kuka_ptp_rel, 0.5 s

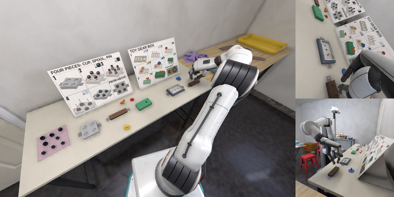R joints 50 38 70 17 95 -154, 597 -389 72, 27 -5 -96, 51 85 10, 0, tips 21 52 176, 23 81 178, 9 62 106, -14 57 94, -30 56 84. Torso joints 358. Base. Head -15 49. Camera 17 135 622, 64 -16 -75, -25 -97 0

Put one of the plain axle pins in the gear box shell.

PTP_REL {A1 -0.13, A2 0.09, A3 2.04, A4 1.18, A5 -2.04, A6 -0.63}
